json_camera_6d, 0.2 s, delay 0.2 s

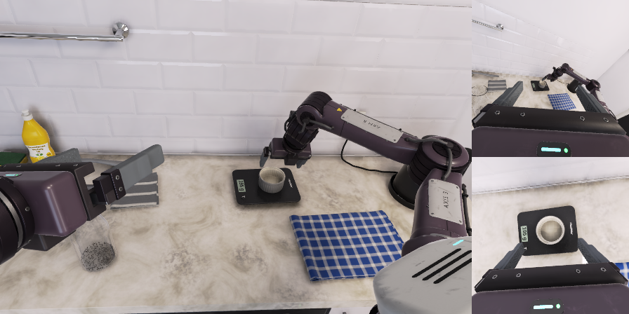R 141 20 1068, -16 45 88, 99 4 16, 110. L -142 1 380, 36 -34 87, 92 -2 -39, 110. Camera 843, 5 -77 -64
{"right": {"position": [0.141, 0.020, 1.068], "rotation": [-0.041, -0.891, 0.452, 0.986, 0.037, 0.163], "gripper": 0.110}, "left": {"position": [-0.142, 0.001, 0.380], "rotation": [-0.156, -0.939, -0.308, 0.919, -0.023, -0.394], "gripper": 0.110}}

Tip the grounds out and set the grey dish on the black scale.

{"right": {"position": [0.140, 0.022, 1.067], "rotation": [-0.042, -0.891, 0.453, 0.986, 0.037, 0.163], "gripper": 0.110}, "left": {"position": [-0.142, 0.002, 0.379], "rotation": [-0.155, -0.938, -0.310, 0.919, -0.022, -0.394], "gripper": 0.110}}
